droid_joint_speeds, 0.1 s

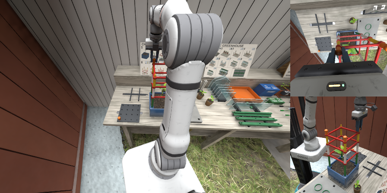R joints 13 13 84 0 84 6, 544 -111 429, 0 0 -100, -33 -94 0, 20. Torso joints 465. Base. Head -18 48. Camera -2 126 735, 64 -21 -74, -31 -95 0

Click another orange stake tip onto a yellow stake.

[0.00, -0.01, 0.02, 0.00, -0.01, 0.00, 0.65, 0.001, 0.000, 0.000, 0.00, 0.00, 0.00]
